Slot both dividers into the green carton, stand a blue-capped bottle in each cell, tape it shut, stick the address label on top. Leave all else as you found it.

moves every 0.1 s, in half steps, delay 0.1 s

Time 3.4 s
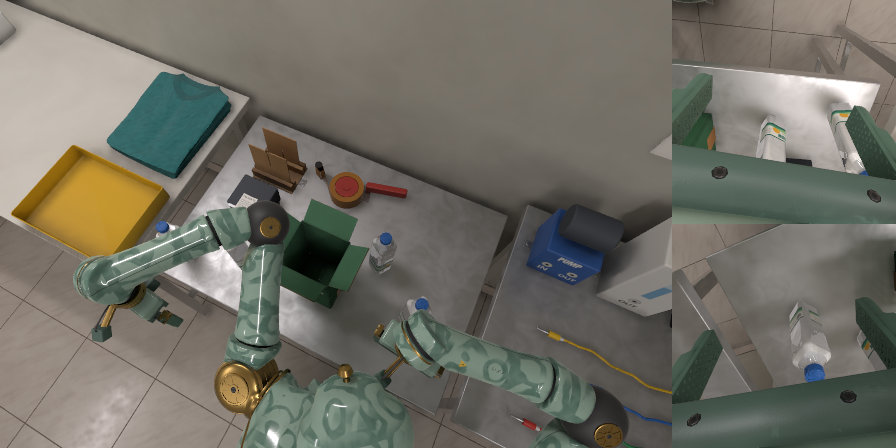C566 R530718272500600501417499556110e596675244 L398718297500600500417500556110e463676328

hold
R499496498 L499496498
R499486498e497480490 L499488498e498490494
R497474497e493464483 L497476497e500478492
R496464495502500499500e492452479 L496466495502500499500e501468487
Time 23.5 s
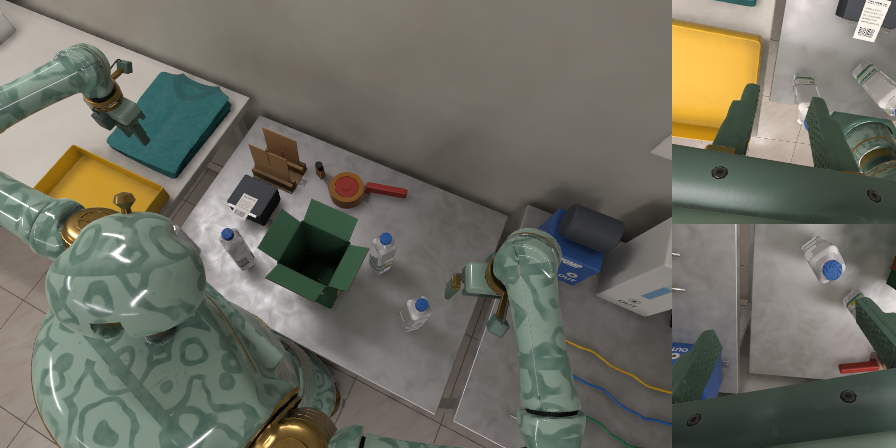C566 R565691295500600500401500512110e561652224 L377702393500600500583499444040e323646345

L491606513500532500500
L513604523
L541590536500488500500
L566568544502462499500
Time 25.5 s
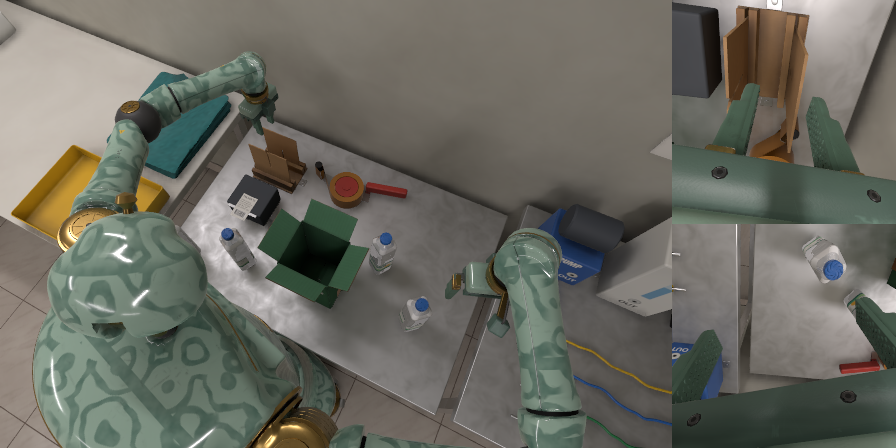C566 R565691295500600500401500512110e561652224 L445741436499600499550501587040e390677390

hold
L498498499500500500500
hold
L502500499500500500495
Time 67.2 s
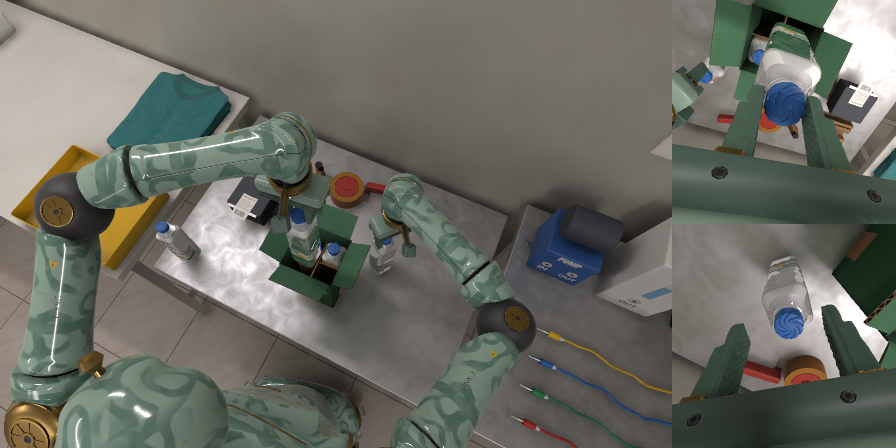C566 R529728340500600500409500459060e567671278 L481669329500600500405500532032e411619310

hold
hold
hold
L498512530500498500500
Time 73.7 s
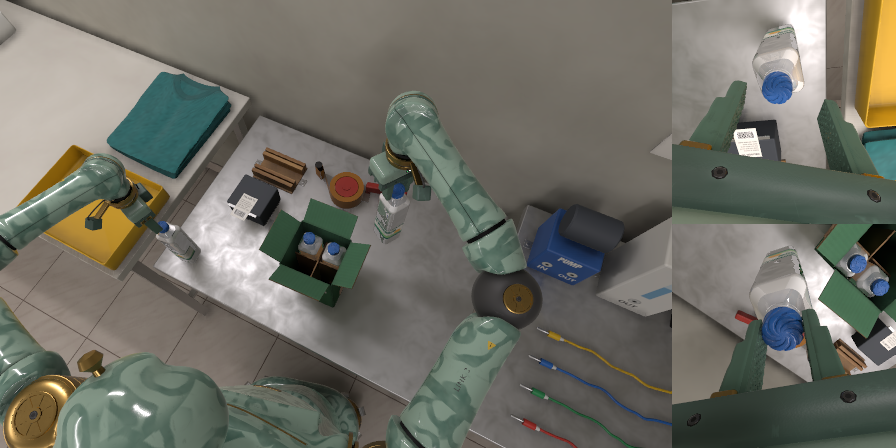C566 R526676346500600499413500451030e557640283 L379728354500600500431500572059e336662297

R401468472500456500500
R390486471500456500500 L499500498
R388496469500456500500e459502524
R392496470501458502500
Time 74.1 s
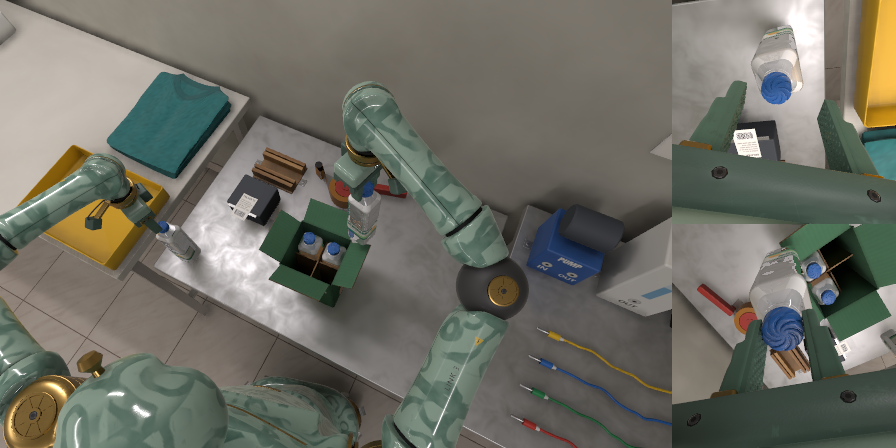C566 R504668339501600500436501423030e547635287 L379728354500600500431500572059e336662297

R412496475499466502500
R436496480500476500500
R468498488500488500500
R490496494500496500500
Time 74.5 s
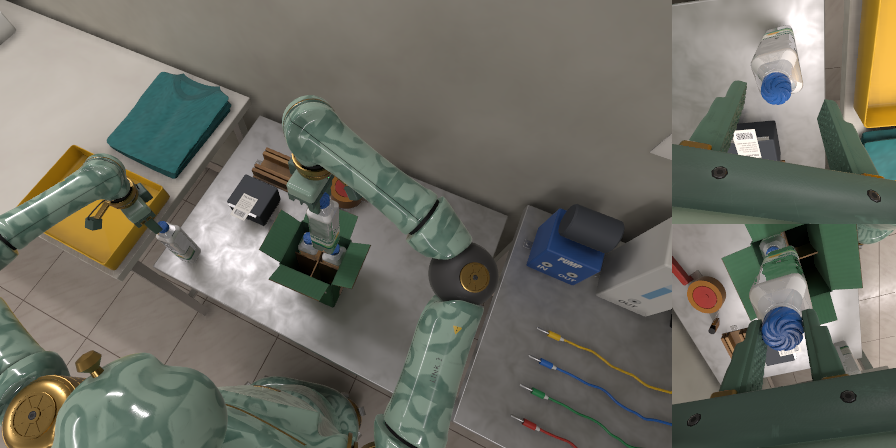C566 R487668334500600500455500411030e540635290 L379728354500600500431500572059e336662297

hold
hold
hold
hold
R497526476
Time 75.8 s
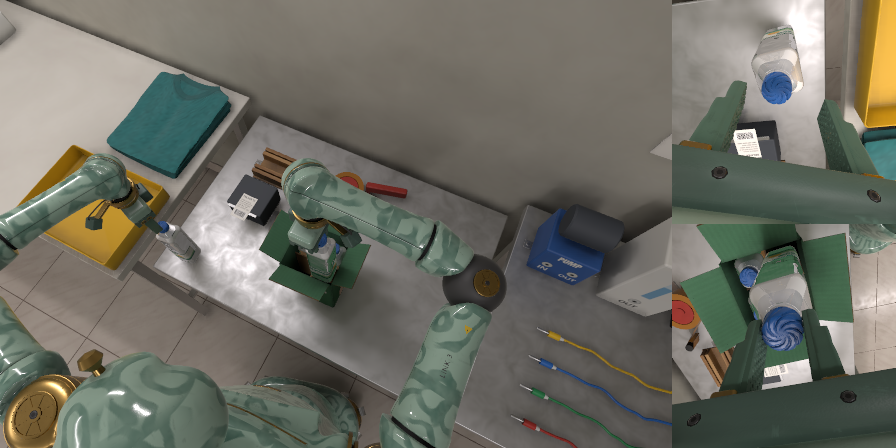C566 R487693323500600501455500411030e551653290 L379728354500600500431500572059e336662297

R501554498
R500568500
R500584500e498572501
R498596501
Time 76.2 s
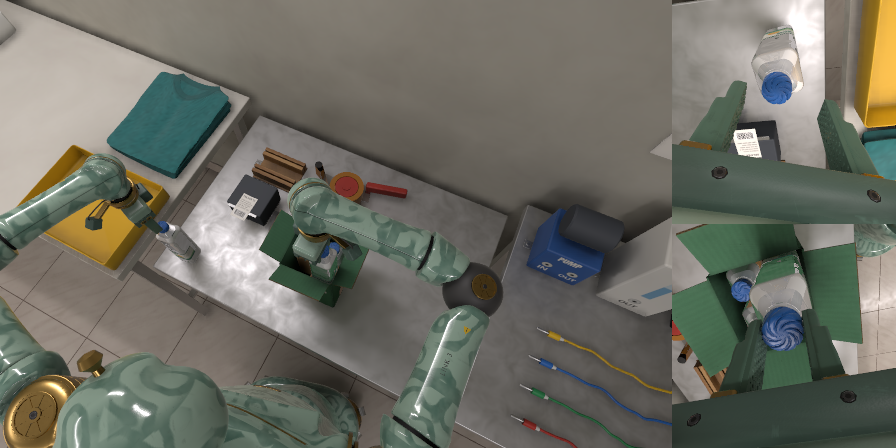C566 R488707323500600501455500411030e551665289 L379728354500600500431500572059e336662297

R498600501
R498596501
R498590501498500499500
R500570500
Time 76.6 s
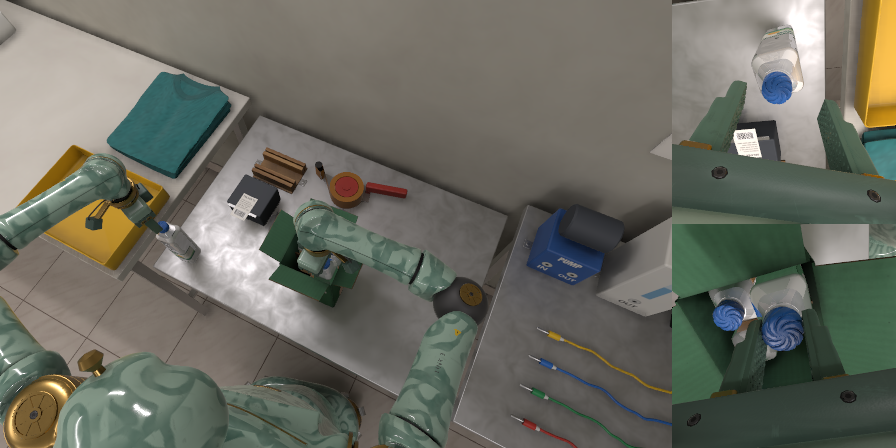C566 R487729324500600500455500411030e550681288 L379728354500600500431500572059e336662297

R499552498500498500510
R499526498502498499509
R499506498500500500500
hold
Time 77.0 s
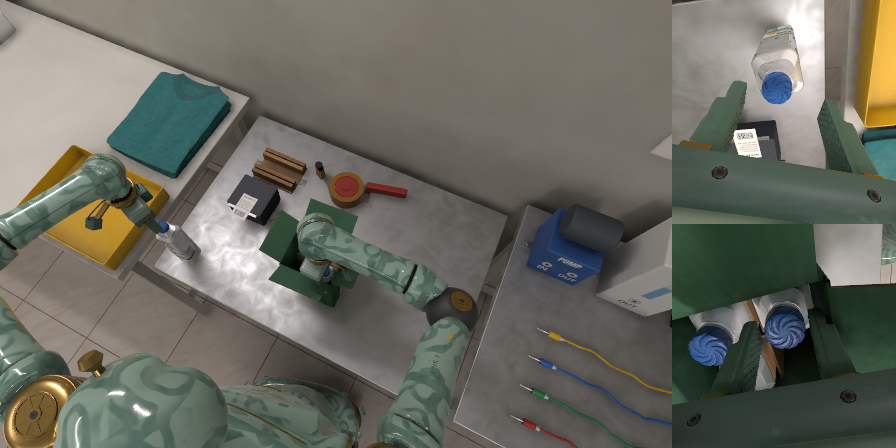C566 R487738324500600500456500410038e549685286 L379728354500600500431500572059e336662297

hold
hold
R499478498e501494502 L512530505500500500494
R501454498 L521558509
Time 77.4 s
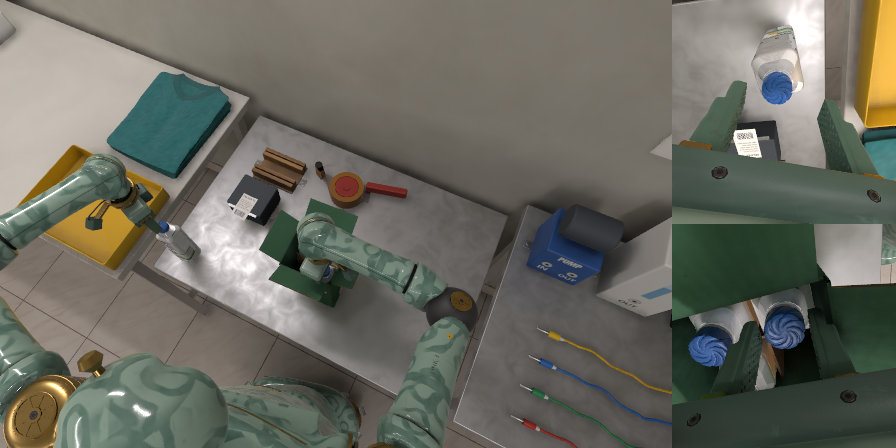C566 R487738324500600500456500410039e549685287 L379729354500600500431500572057e337663298

R510426499500504500500 L517564508500500500493
R524408497500510500500 L507550502e511512509
R550408492500518500500 L502526499502500499493
R573426488500524500500 L499506498
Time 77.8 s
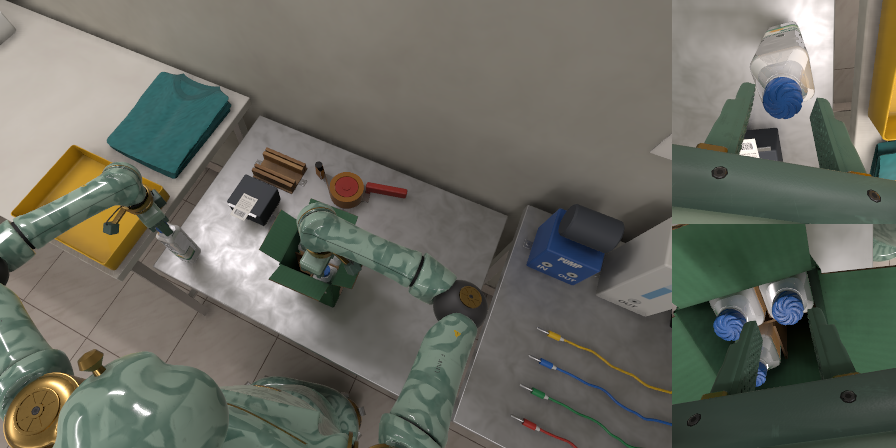C566 R491722323500600500452500413039e555672287 L382741356500600500431500572039e339666300

R594452486498526501500 L499500498500500500493
R600478487498528501500
R598514487500528500500e559514442 L500498500500500500493
R594546488499528498500
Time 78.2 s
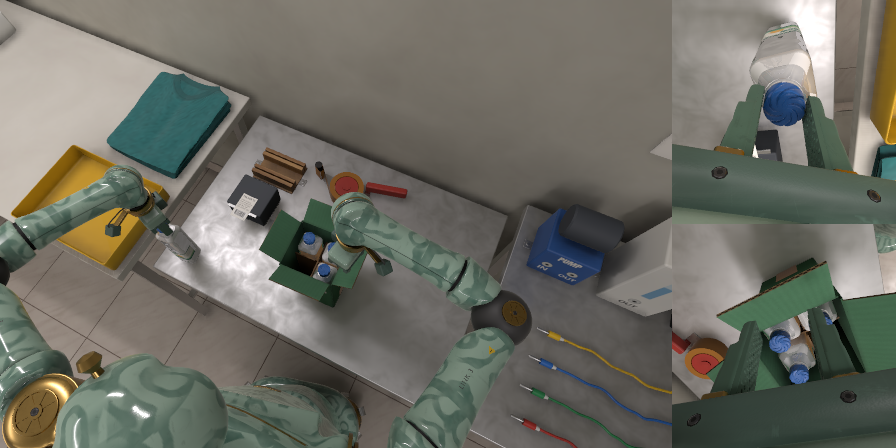C566 R510714321499600500435500424039e569668276 L382741356500600500431500572031e339666300

R590564487499528498500
R582562488500526500500
R552538492500516500500 L500498500500500500493
R520512497
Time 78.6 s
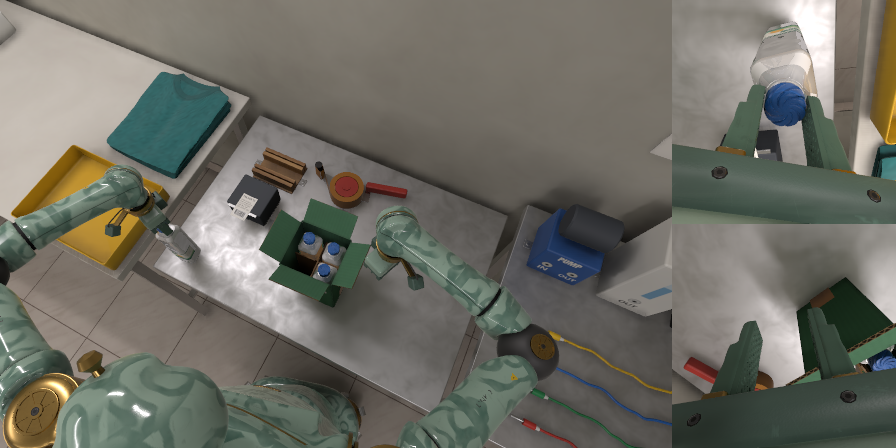C566 R528726319500600500422500438039e577675265 L382741356500600500431500572031e339667300

hold
L499498498
R506504498500502500500 L501496498
R536526494500512500500 L504478499
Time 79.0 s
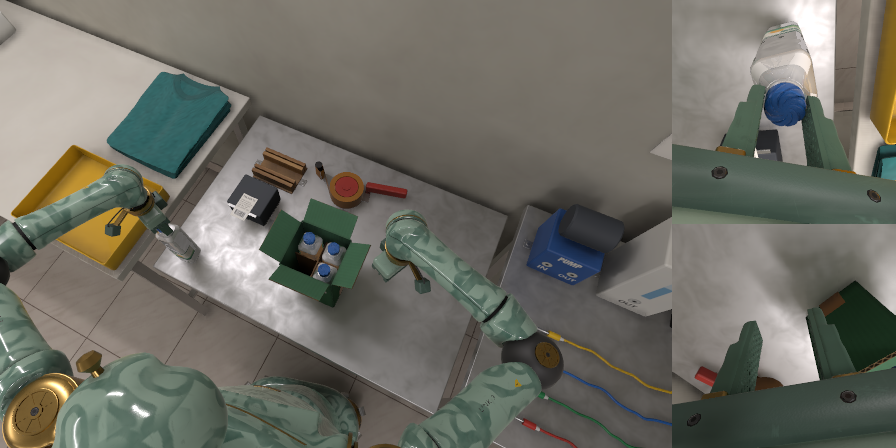C566 R529727319500600500421500438039e577675265 L382741356500600500431500572031e339666300

R568552489500522500500 L513456501
R586566486500528500500 L536430502
R586564486502528499500 L559414504
R570550491502522499500 L572408507500502500500
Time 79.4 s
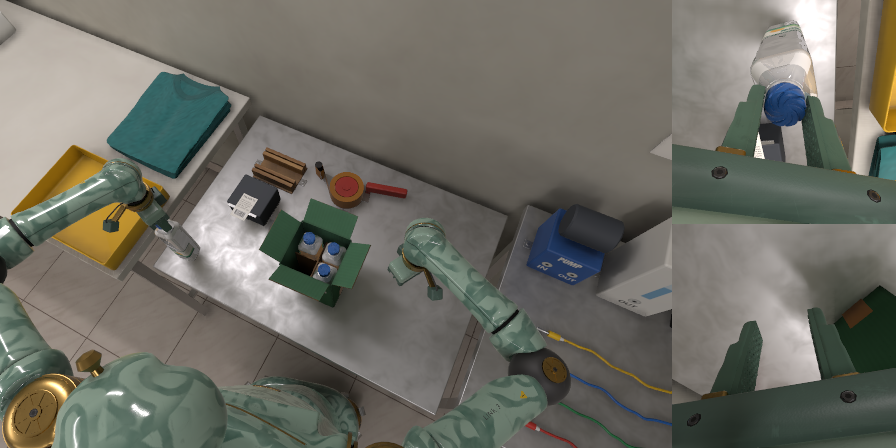C566 R541736318500600499414499449039e580679258 L385734356500600500431500572031e340664301

R550534492500514500500 L574412506500504500500
R524516495 L574416506
L574416506
R500498500 L576416506502502499500
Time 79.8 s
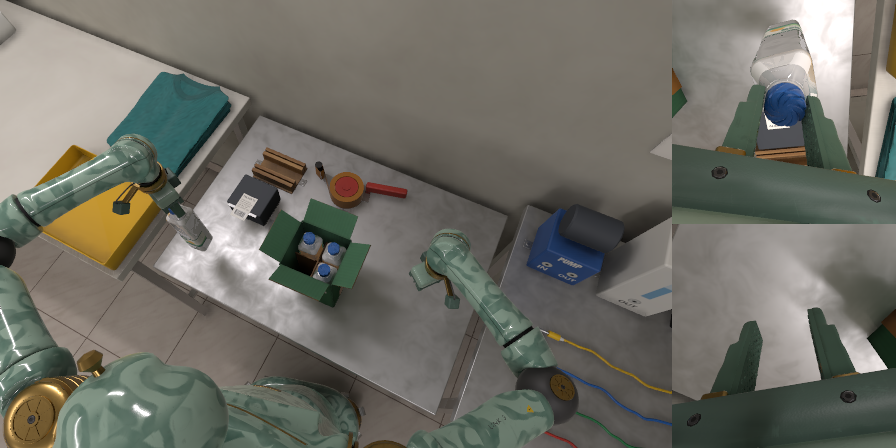C566 R552744317499600500409499460039e583681252 L403713358500600499432501573031e351654310

L576416506
L577416508500502500500
L576416506500502500500
L576418506
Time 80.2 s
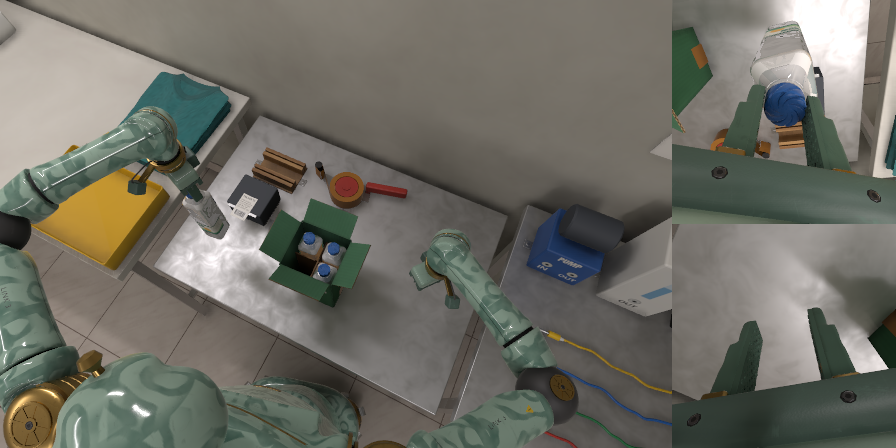C566 R552744317500600500409500459039e583681252 L417698360500600499432501574031e361646314

L574418506502502501500
L576418504
L580422496502502499500
L584432483
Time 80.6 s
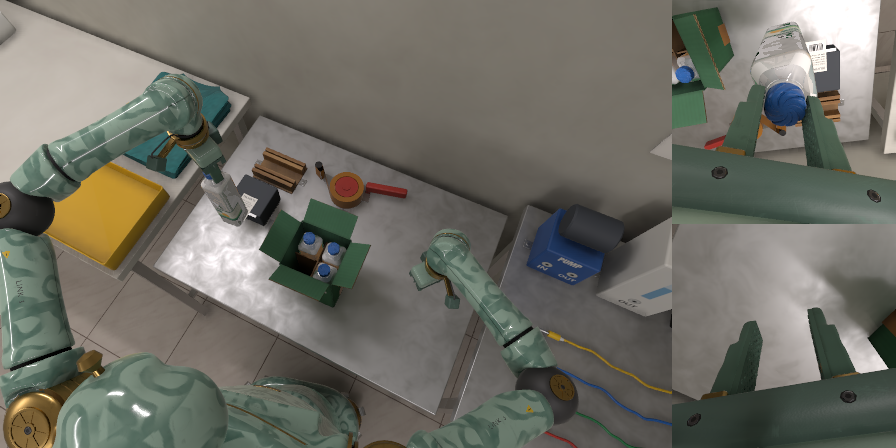C566 R552744317500600500409500459039e583681252 L433681362499600499433500574031e377636317

L586444468502502499500
L586460451500504500500
L584474437
L581486427
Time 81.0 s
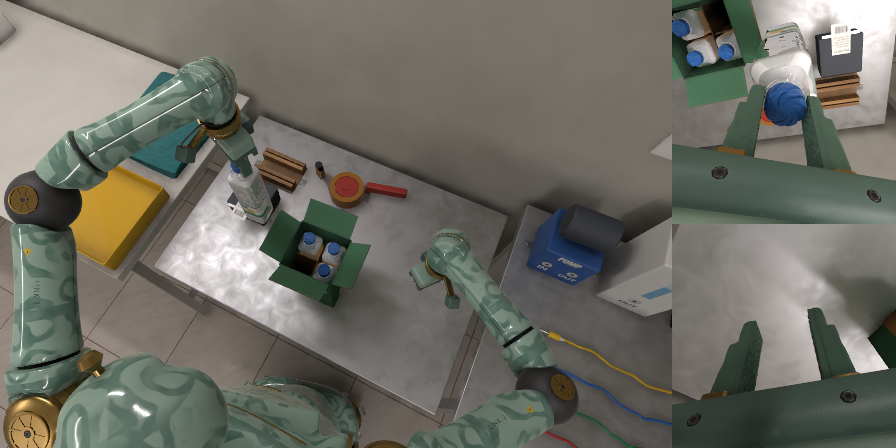C566 R552744317500600500409500459039e583681252 L452670356500600500435500576031e393628316

L578494422
L577496420500502500500
L574496423
L559496438500502500500
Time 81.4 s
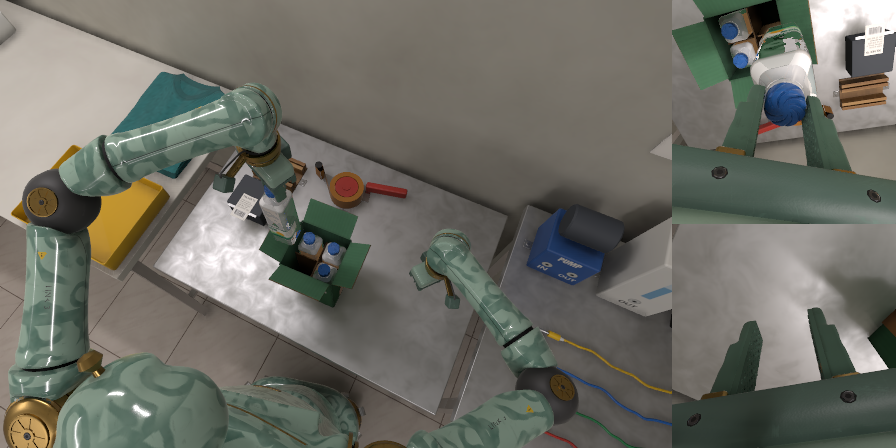C566 R552744317500600500409500459039e583681252 L470669341500600500435500576031e403624314

L540494458
L519496478
hold
L499496498
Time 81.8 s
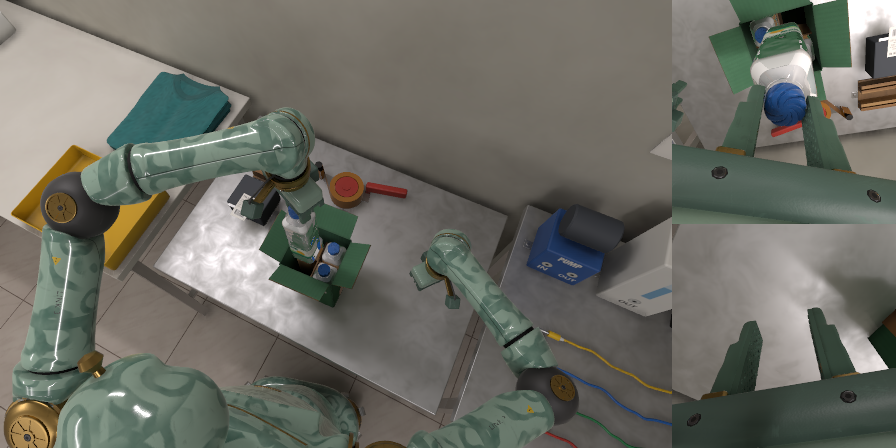C566 R552744317500600500409500459039e583681252 L480669331500600500436500577031e410622311

R499500498
hold
hold
hold
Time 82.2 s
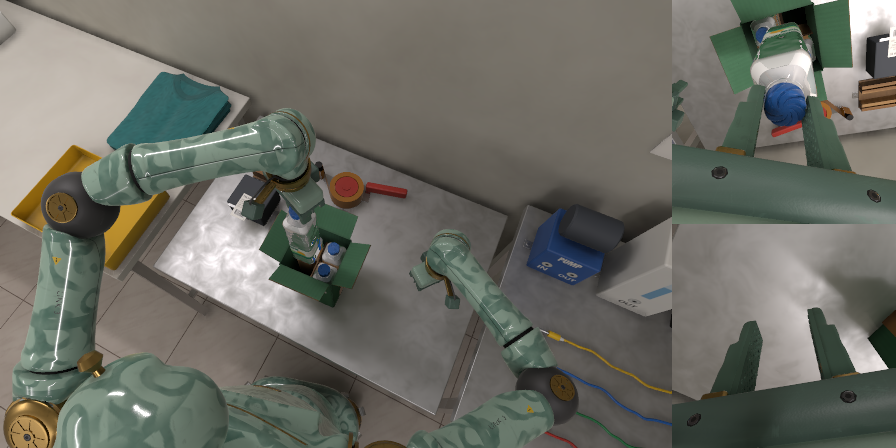C566 R552744317500600500409500459039e583681252 L480669331500600500436500577031e410622311

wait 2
L483528507
L471558514
R498500499 L472570510
L482564501
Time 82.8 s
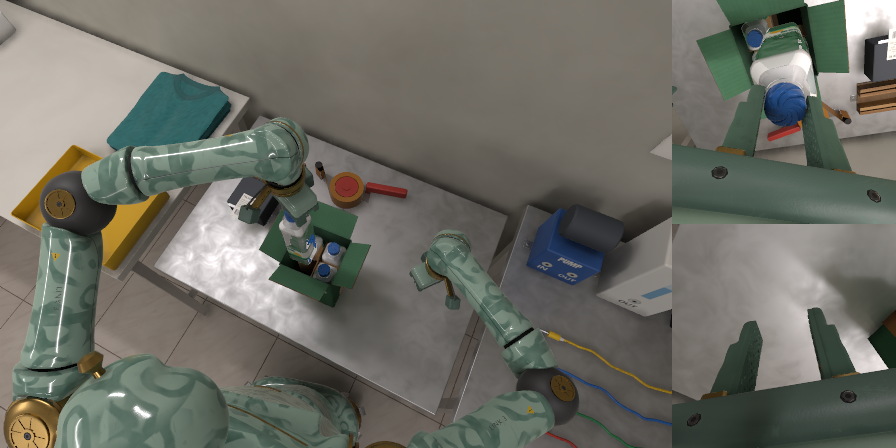C566 R552744317500600500409500459039e583681252 L475679334500600500436500577031e405627315

L483558490
R501498498 L478552489
L479550491
L488550493
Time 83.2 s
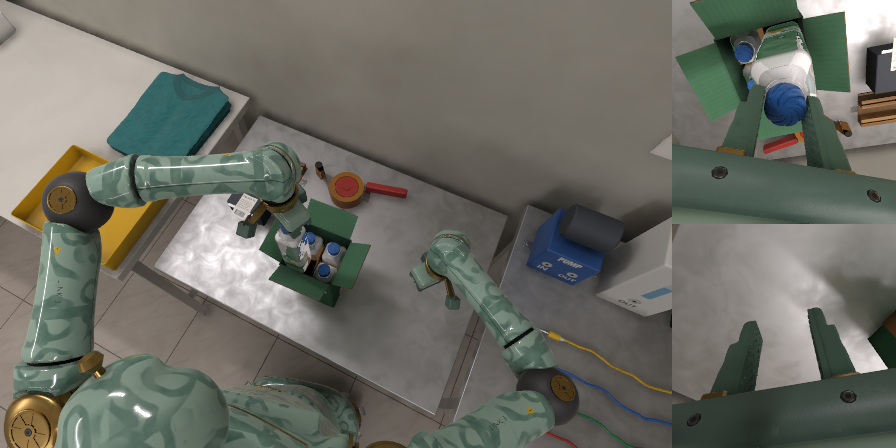C566 R552744317500600500409500459039e583681252 L472692332500600500436500577031e400634319

L495550497
L499552498
L501568498
L501584498
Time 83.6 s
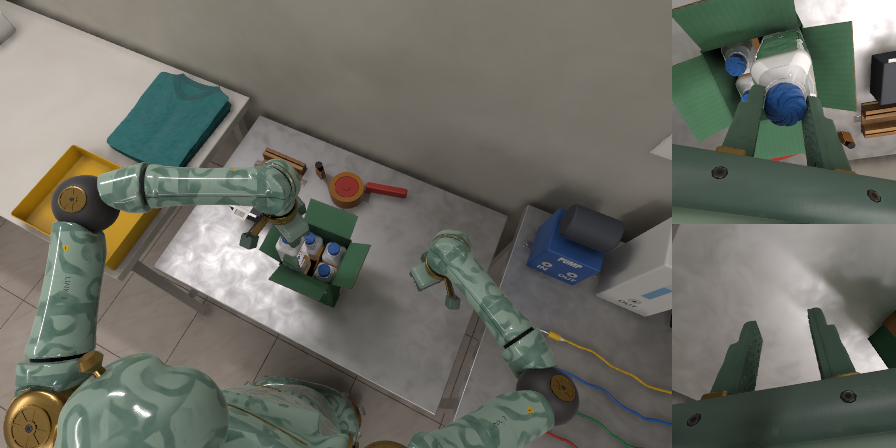C566 R552744317500600500409500459039e583681252 L471703332500600500436500577031e400639320

L502596499500498500500
L504598499e513558509
L504594499e510554506
L502584499e509554504
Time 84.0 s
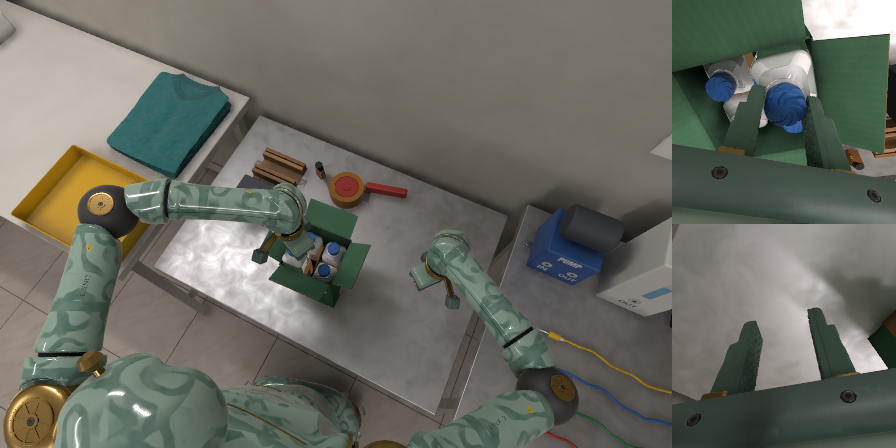C566 R552744317500600500409500459039e583681252 L472727332500600500436500577031e402654323

L502566499e509546502
L499550498500500500510e506532500
L499526498500500500508e502514499
hold
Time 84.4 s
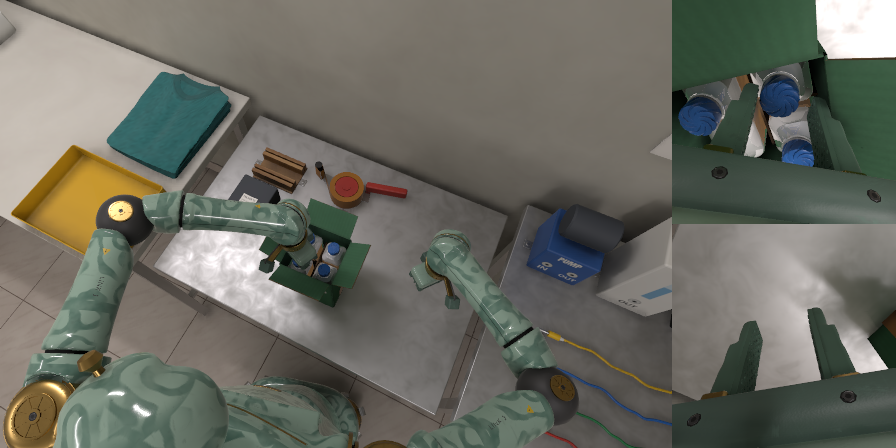C566 R552744317500600500409500459039e583681252 L472738332500600500436500577039e404661323

hold
hold
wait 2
R512502497500522500500 L498466501
R523506494500544500500 L498430501
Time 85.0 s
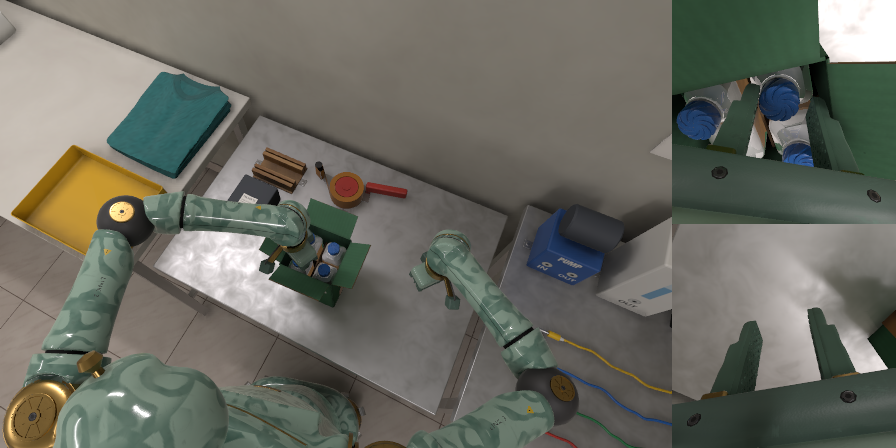C566 R553744317500600500406499465039e583681251 L472736332500600500436500577039e403660323

R535508490499562498500 L500402500
R542512488499574498505 L501392498
R545512490502580499500 L499386498
R545512490502580499505 L499398498
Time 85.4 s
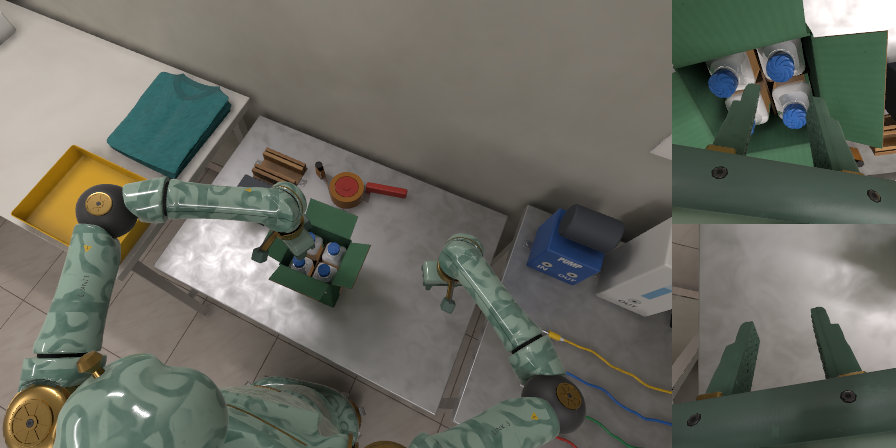C566 R561747315500600500401500516044e585680247 L472714332500600501436500577039e401646322

R545512490500580500500 L499462498
R545512490500580500504 L500528500
R545514490500580500500 L499542502
R545512490499580498504 L500518500
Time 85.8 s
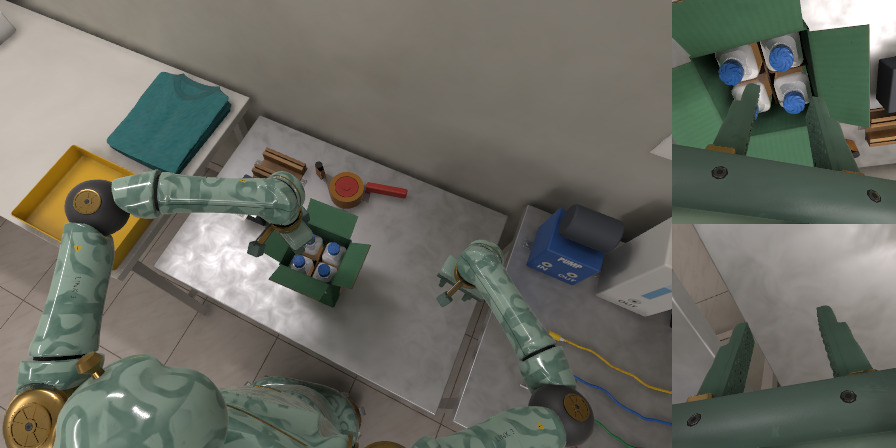C566 R571750313500600500427500568053e586679244 L472713332500600500436500577039e402645322

R545510490499580498500
R545510490500580500504
R545512490500580500500
R545514490500578500503
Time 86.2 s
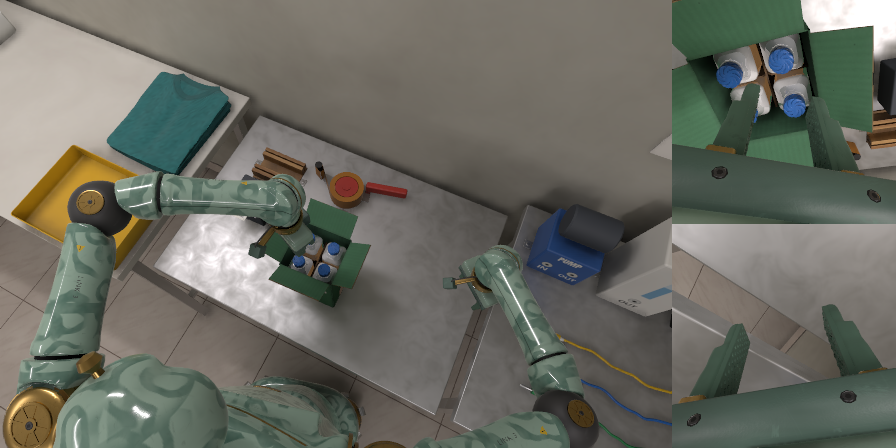C566 R579752312500600500471500596061e587679242 L472713332500600500436500577039e402645322

R544512488499578498500
R544512488501580498500
R545512490502580499500
R543512490500578500500
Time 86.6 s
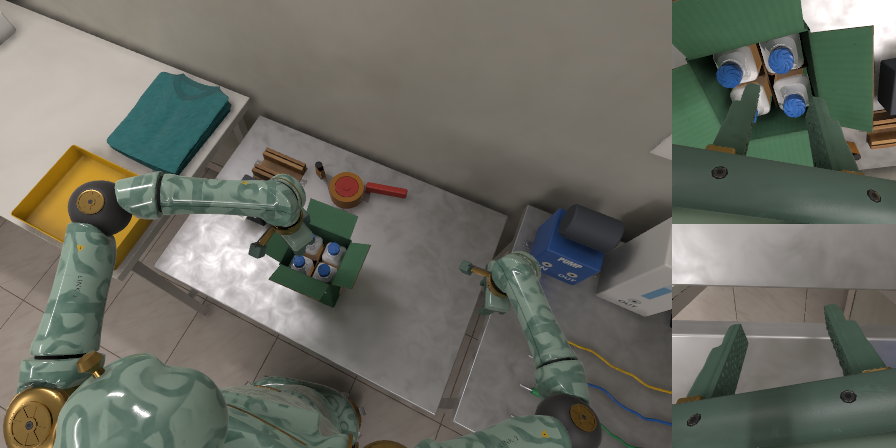C566 R590756309500600500536500593064e587679240 L472713332500600500436500577039e402645322

R537510492500568500500
R528508494499552498500
R515502496499528498500
R506498498502510499500
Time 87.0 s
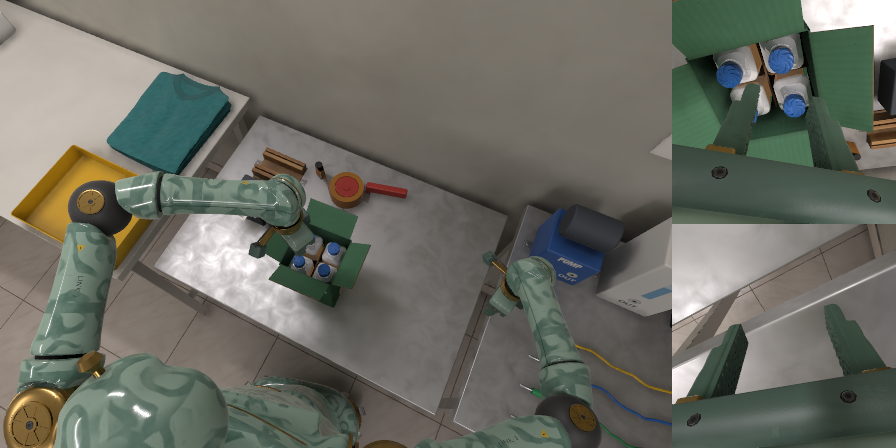C566 R596758308500600499568501573064e587679240 L472713332500600500436500577039e402645322

hold
hold
R498500501
hold
R498500501
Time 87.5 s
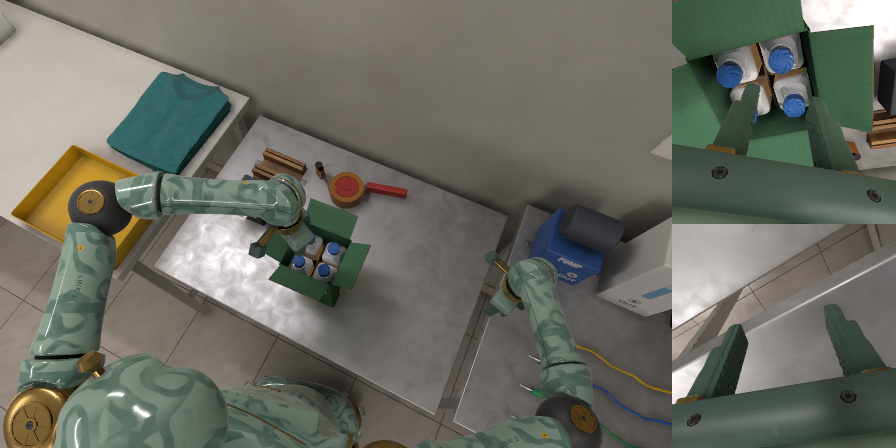C566 R596758308500600500569500572064e587679240 L472713332500600500436500577039e402645322

R498500501
hold
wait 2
B501500501
B503502505
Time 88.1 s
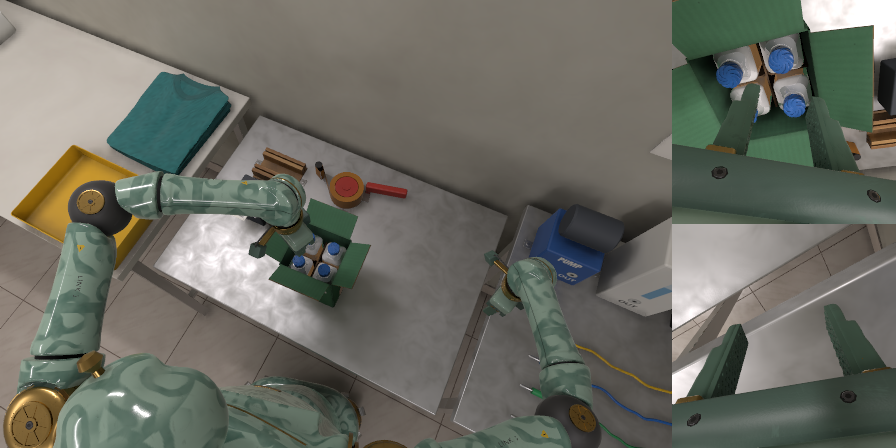C566 R596758308500600500569500573064e587679240 L472713332500600500436500577039e402645322

B506503511
B510505517
B513507523
B516508528
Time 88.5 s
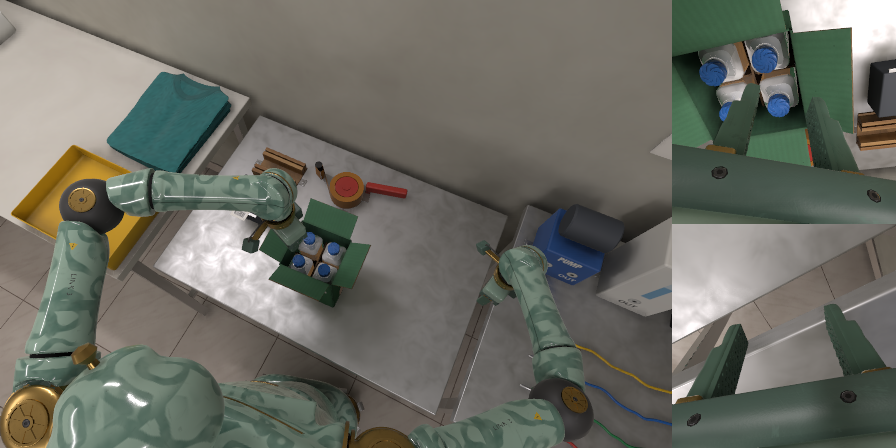C566 R592758317500600501566500575064e586679247 L467713336500600500433500574039e398645323

B519509533
B521511537
B522512540
R498498501 B524513543
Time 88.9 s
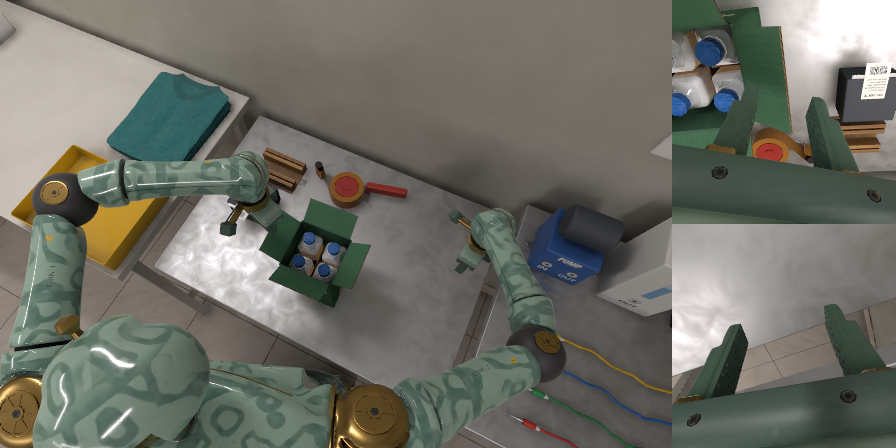C566 R576758343500600500557500582064e578679274 L450713347500600500425500566039e382645326

B525514545
B526514546
B526514547
B526514546
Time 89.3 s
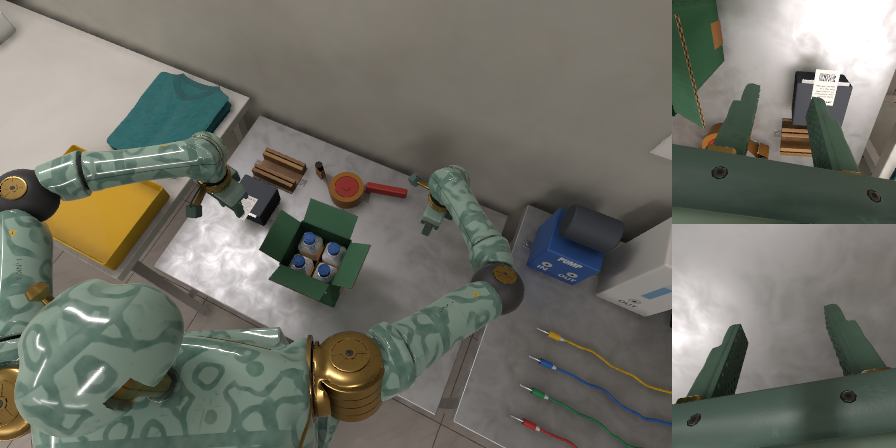C566 R558758367500600500547500588064e569679296 L432713357500600500417500556039e369645328

B525514545
B524513543
B523512540
B521510536
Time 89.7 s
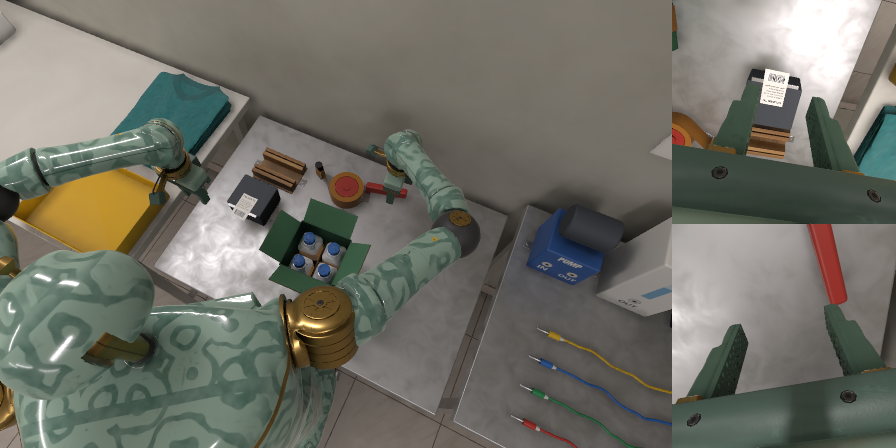C566 R533758391500600500535500594064e554679322 L410713364500600500411500545039e351645327

B518509532
B515508527
B512507522
B509505517
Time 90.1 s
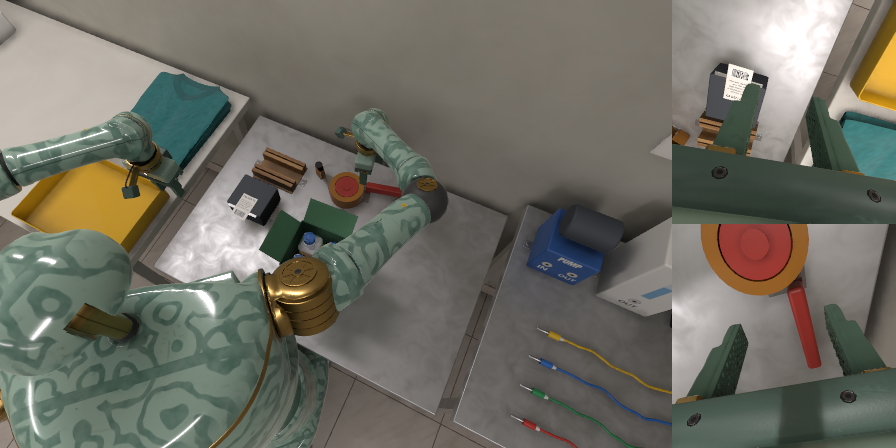C566 R514758407500600500525500597064e538679343 L393713368500600500407500536039e337645325

B506503511
hold
hold
hold
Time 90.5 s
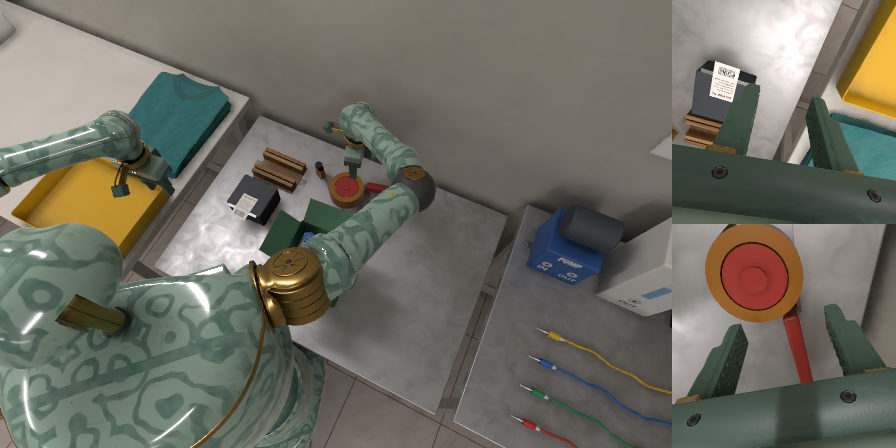C566 R510758410500600500523500597064e536679346 L390713369500600500406500534039e334645324

hold
hold
R527526492
R554554485500498500500
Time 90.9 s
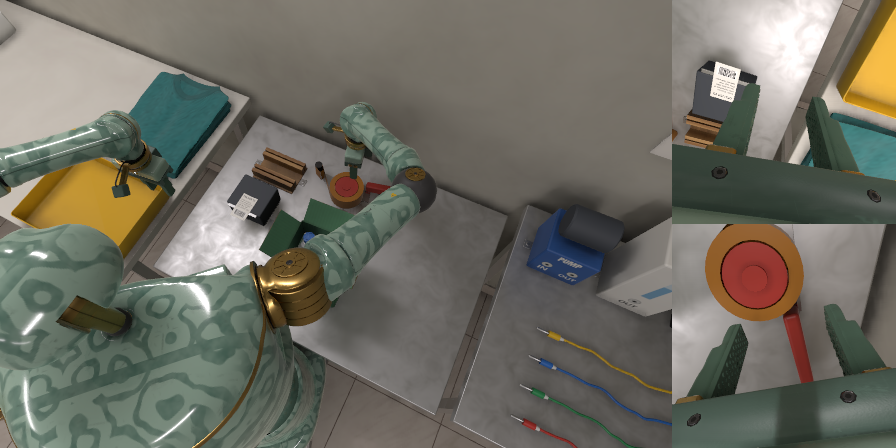C566 R510758410500600500523500597064e536679346 L390713369500600500406500534039e334645324

R567566481
R564566482
R550566486
R535568490501498498497
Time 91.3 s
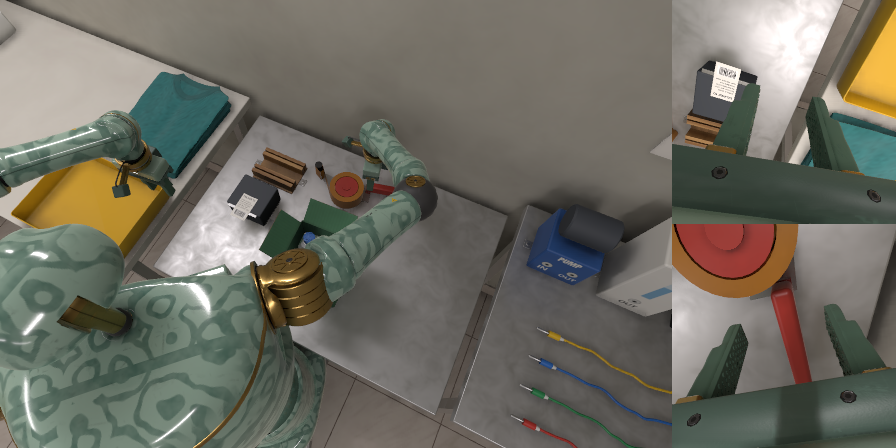C566 R524774406499600500523500597064e536685344 L390713368500600500406500534039e334645324

R519566495
R506562498500500500485
R500552500
R499538498
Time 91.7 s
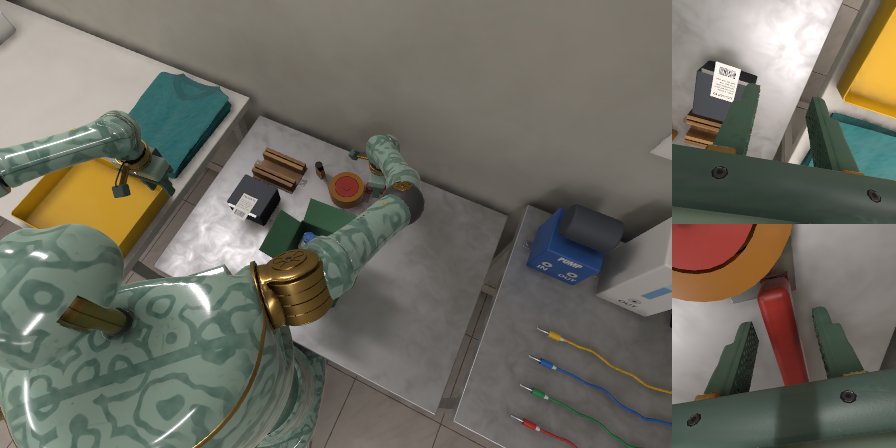C566 R527786406499600499522501598045e532691345 L390713369500600500406500534039e334645324

R500520500
R500506500
hold
R501498498501500498460
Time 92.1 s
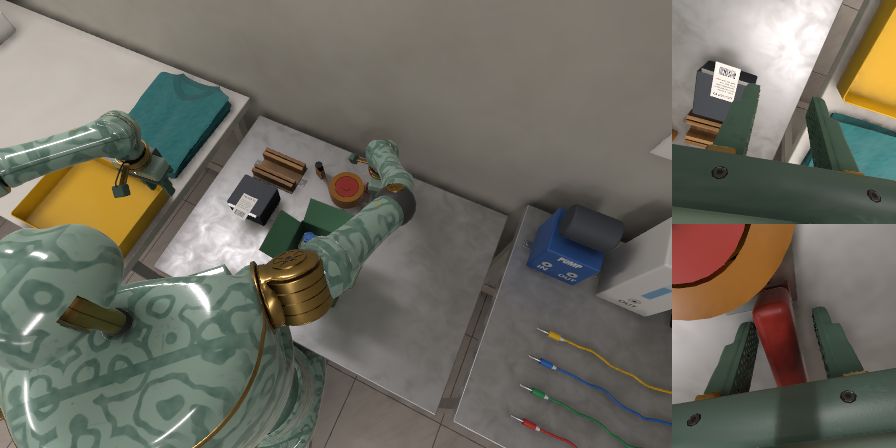C566 R527790406500600500522500597045e528695346 L390713369500600500406500534039e334645324

R501498498502500499460
R500500500500500500460
R500500500500500500479
hold
